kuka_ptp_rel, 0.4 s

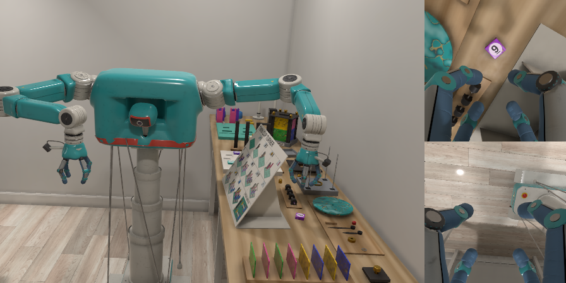R joints 71 55 -69 114 -96 87 111, 410 -196 127, 0 0 -100, -78 62 0, 67, tips 0 -40 123, 41 0 123, 0 40 123, -40 0 123. L joints 53 98 -68 86 -74 74 -17, 381 601 138, -2 -5 -100, 96 -27 -1, 43, tips 0 28 123, 28 0 123, 0 -28 123, -28 0 123. Torso joints 470. Base. Camera 1690 204 665, -96 5 -29, 3 100 6

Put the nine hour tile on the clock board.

R: GRIP(67.0)
L: PTP_REL {A1 -2.18, A2 -5.87, A3 -0.83, A4 -4.95, A5 -1.29, A6 -3.16, A7 -4.01}
L: GRIP(42.5)
